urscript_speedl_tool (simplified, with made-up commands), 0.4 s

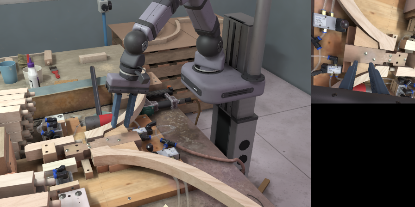R -118 584 931, -21 97 -8, -90 -23 -37, 32. Camera 1530, 0 48 88, 100 0 0

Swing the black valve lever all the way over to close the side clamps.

speedl(in_tool([-0.053, -0.108, -0.021, 0.21, -0.05, 1.09]), a=5)
rq_move(191)
